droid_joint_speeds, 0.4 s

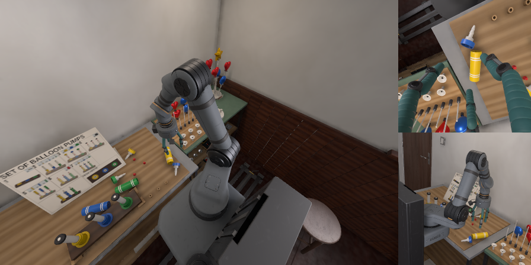R joints 66 -79 21 124 -10 41 -18, 413 -75 186, -1 0 -100, -33 94 1, 88. Torso joints 810. Base. Camera -5 116 849, 45 -44 -78, -70 -71 0

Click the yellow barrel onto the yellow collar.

[-0.21, 0.11, 0.66, -0.27, 0.10, -0.43, -0.31, 0.31, 0.000, 0.000, 0.000, 0.000]
